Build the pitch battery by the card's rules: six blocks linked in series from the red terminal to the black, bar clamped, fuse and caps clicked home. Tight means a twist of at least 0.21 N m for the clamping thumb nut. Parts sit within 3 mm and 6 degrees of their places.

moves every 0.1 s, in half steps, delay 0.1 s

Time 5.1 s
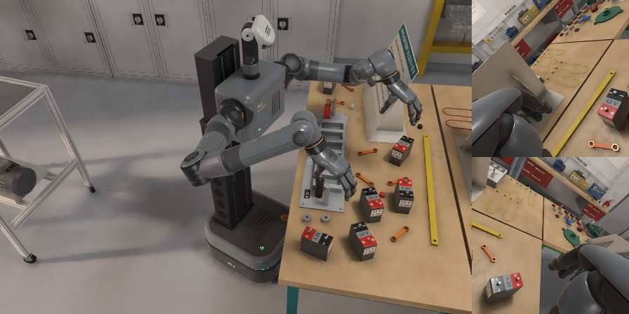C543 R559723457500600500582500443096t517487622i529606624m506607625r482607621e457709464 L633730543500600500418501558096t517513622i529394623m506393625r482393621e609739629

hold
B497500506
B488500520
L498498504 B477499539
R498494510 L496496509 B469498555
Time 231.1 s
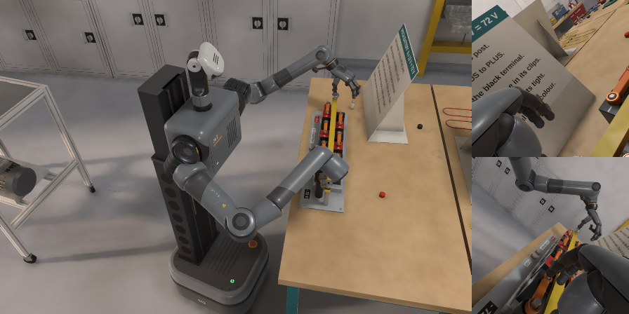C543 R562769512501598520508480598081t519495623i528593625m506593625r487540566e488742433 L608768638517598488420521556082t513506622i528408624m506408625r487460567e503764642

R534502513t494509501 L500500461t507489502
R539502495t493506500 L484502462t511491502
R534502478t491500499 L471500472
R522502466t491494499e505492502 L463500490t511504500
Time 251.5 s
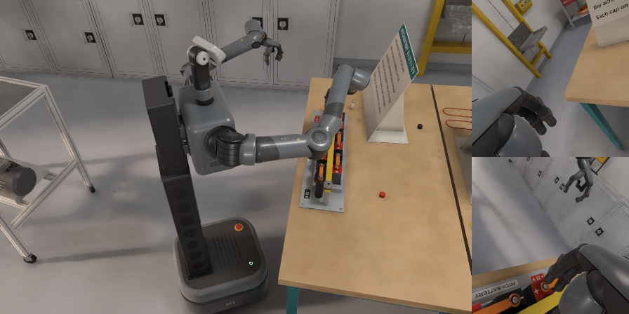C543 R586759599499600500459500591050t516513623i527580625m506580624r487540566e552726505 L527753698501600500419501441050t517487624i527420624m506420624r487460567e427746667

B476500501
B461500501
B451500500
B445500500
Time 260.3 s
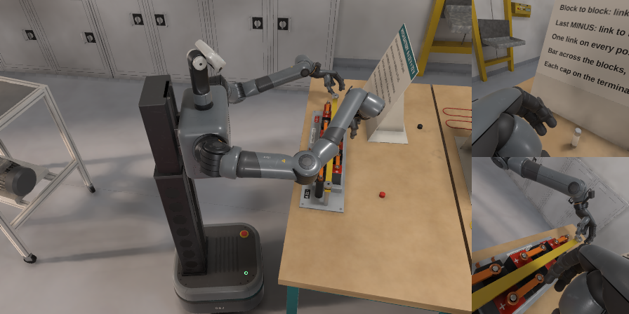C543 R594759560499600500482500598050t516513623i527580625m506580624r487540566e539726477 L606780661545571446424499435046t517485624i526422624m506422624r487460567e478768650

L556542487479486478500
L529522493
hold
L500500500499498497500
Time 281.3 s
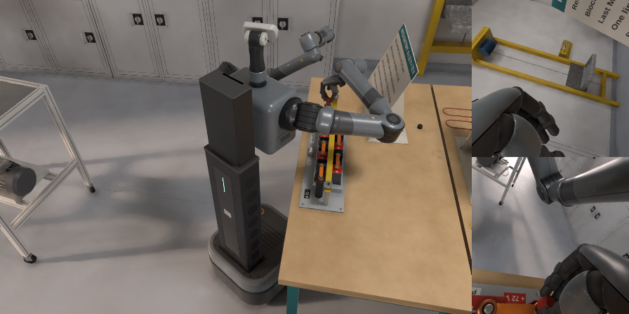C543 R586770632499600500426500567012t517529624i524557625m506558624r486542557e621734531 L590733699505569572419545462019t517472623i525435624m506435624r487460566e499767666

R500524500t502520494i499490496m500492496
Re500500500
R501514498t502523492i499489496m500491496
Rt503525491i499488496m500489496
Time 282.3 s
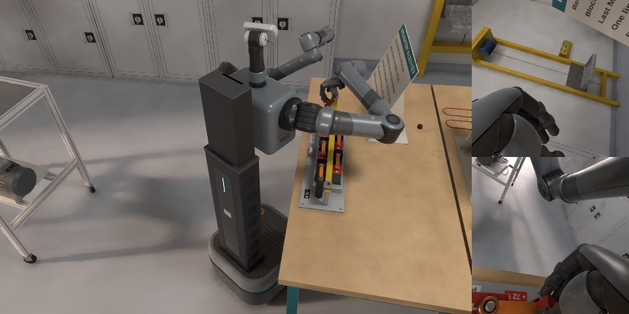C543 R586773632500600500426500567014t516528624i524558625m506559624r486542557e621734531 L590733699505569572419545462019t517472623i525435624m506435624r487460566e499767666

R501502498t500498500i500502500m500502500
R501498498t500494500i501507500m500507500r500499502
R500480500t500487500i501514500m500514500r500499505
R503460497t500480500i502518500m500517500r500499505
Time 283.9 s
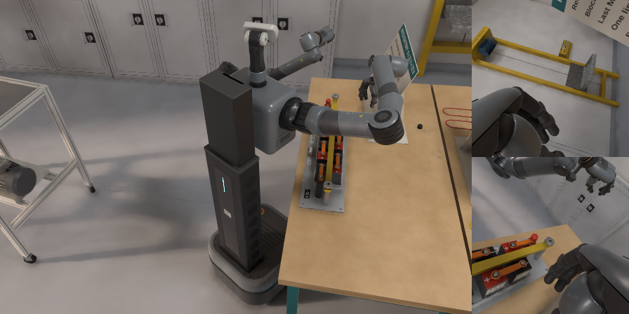C543 R621746589495599488474510596049t517514623i527580625m506580624r487540566e600697490 L590733699505569572419545462019t517472623i525435624m506435624r487460566e499767666

R577486398499522497500e432446481
R579494399500518496500
R583508401501516494500
R587524411501514492500
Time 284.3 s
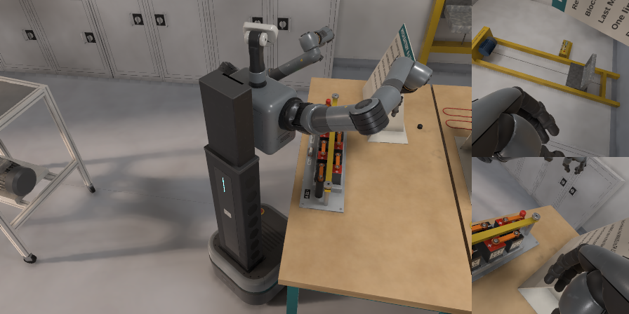C543 R635743570495599488488511599049t517514623i527580625m506580624r487540566e585683485 L590733699505569572419545462019t517472623i525435624m506435624r487460566e499767666

R592544433504510491500
R596562461505506489500
R591578502506502492500
R581584540505500493500
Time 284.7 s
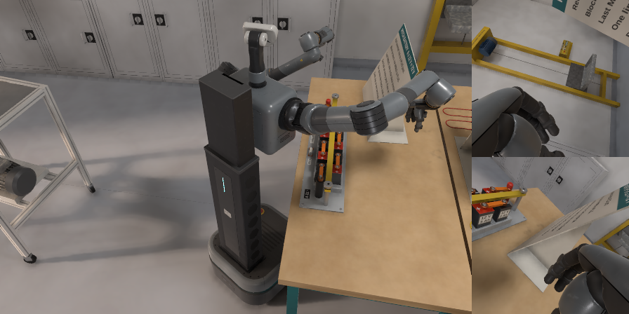C543 R656751553501600492499508600049t517514623i527580625m506580624r487540566e588686485 L590733699505569572419545462019t517472623i525435624m506435624r487460566e499767666

R570582570504502495500
R560574587506504496500
R553568598
R548564604505504498500
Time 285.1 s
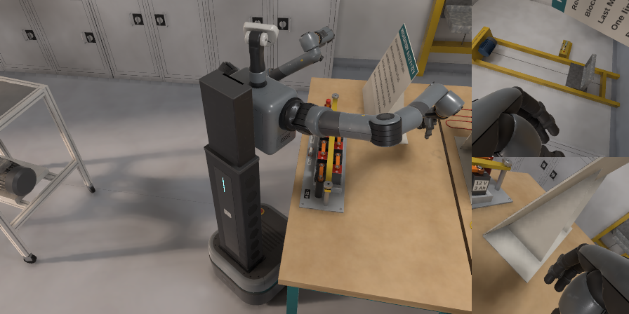C543 R672769565503600496500504600049t517514623i527580625m506580624r487540566e604704491 L590733699505569572419545462019t517472623i525435624m506435624r487460566e499767666

R543560611504504500500
R542558614504506502500e548572589
R541554616502506501500e540562603
R538550617502506501500e533554615
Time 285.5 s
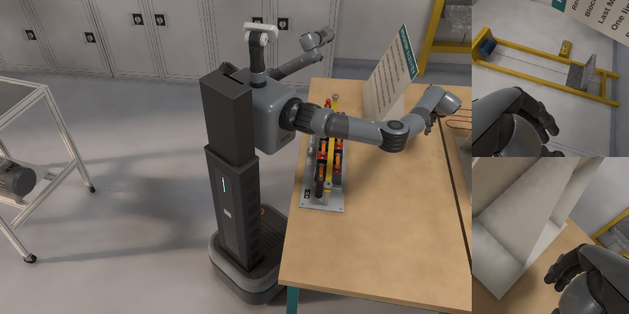C543 R681780584502600498502502600049t517514623i527580625m506580624r487540566e616722507 L590733699505569572419545462019t517472623i525435624m506435624r487460566e499767666

R533544610504506502500e523542617
R527536597502506501500
R515520561
R504506526501502498500
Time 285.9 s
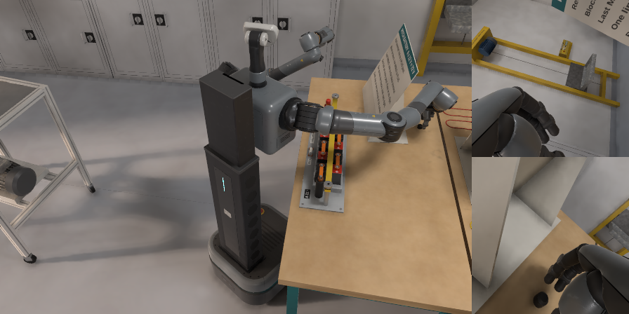C543 R689791607499600500507500600049t517514623i527580625m506580624r487540566e622732532 L590733699505569572419545462019t517472623i525435624m506435624r487460566e499767666

hold
hold
R499506502t500503500i500497500m500498500
R501512503t500505500i500495500m500496500
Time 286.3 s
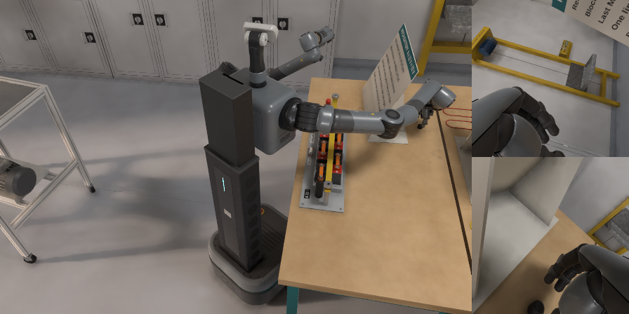C543 R691793612499600500508500600049t517514623i527580625m506580624r487540566e622732535 L590733699505569572419545462019t517472623i525435624m506435624r487460566e499767666

R502516501m500496500
R500518500t500504500i500495500m500496500
R500520500t500504500i500495500m500496500
R500520500i500495500m500496500
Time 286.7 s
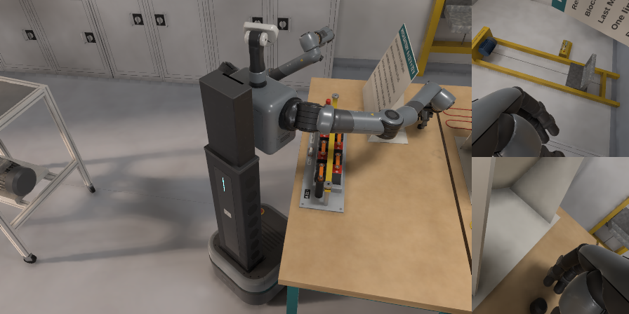C543 R691796612499600500508500600040t517518623i526574625m506575624r487540566e621734536 L590733699505569572419545462019t517472623i525435624m506435624r487460566e499767666

R500518500t500503500i500495500m500496500
R500516500t500503500i500495500m500496500
Rt500503500i500495500m500496500
Rt500503500i499495500m500496500
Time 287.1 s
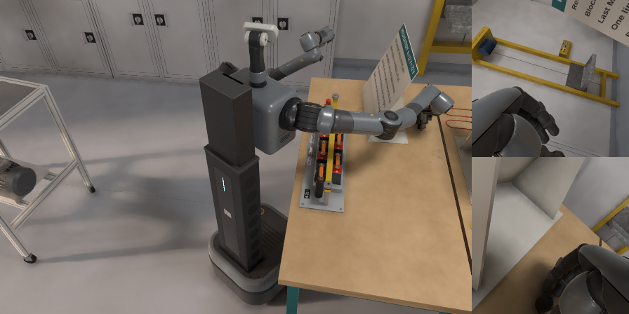C543 R691799612499600500508500600031t517522623i525569625m506571624r487540566e621736537 L590733699505569572419545462019t517472623i525435624m506435624r487460566e499767666

Rt500504500i499495500m500496500
Ri499494500m500496500
Rt500504500i499494499m500496500
Rt500504500i499494499m500496500
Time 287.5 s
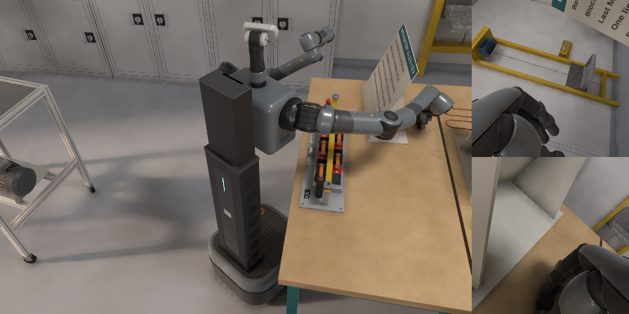C543 R691800612500600500508500600021t517526623i525561625m506565624r487540566e621736537 L590733699505569572419545462019t517472623i525435624m506435624r487460566e499767666

Rt500499500i500499500m500496500
Rm500496500
Rm500496501
Rm500496500
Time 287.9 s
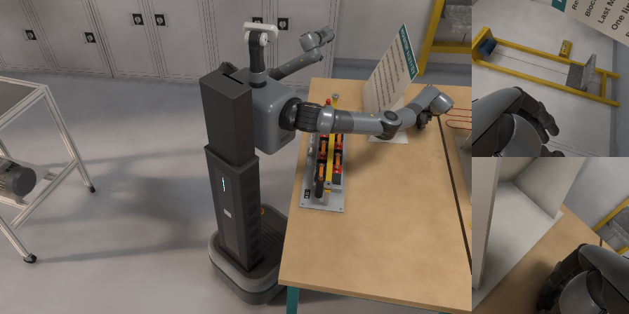C543 R691800612500600500508500600018t517525624i525559625m506560624r487540566e621736537 L590733699505569572419545462019t517472623i525435624m506435624r487460566e499767666

Rm500495500
Rt500502500i500499500m500499500
Rt500510498i500495498m500497498r500500499
Rt501515497i499493498m500495497r500500497
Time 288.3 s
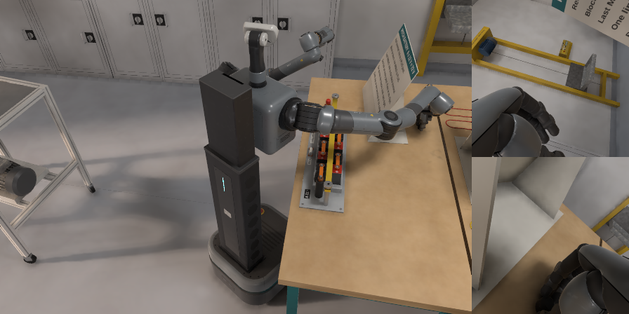C543 R691800612500600500508500600017t517524624i525559625m506556625r487540566e621736537 L590733699505569572419545462019t517472623i525435624m506435624r487460566e499767666

Rt501515497m500494497
Rt501516496i499492498m500493497r500500497
Rt502518495i499490496m500492496r500500497
Rr500500497
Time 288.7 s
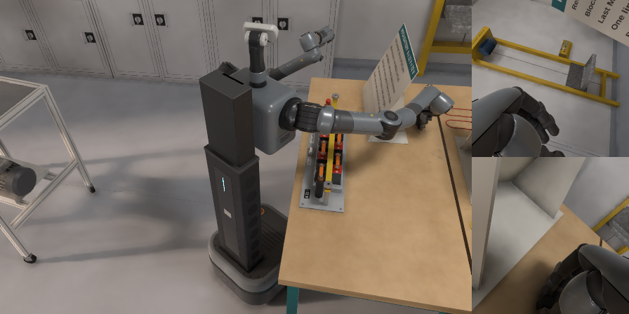C543 R691800612500600500508500600013t517528623i525558625m506557624r487540563e621736537 L590733699505569572419545462019t517472623i525435624m506435624r487460566e499767666

Rr500500497
Rr500500497
hold
R500482500i499491497r500501498
